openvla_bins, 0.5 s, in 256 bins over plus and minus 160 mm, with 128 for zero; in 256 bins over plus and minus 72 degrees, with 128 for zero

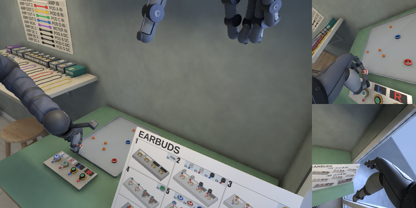R 45 -82 223, -6 87 49, 93 -13 35, 96, tips 15 -12 123, 21 106 124, 4 106 125, -13 107 122, -28 104 102. L -303 170 789, -5 87 50, 11 50 -86, 7, tips 18 -31 106, 18 -62 108, 7 -44 64, -10 -41 58, -21 -41 53. Base. Camera 618, 6 -87 -49

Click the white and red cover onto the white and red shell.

128 128 128 128 128 128 255 128 128 128 128 128 128 128 128 128 128 128 128 128 128 128 96 156 107 128 128 128 0 128 128 128 128 128 128 128 128 128 128 128 128 128 128 128 128 128 128
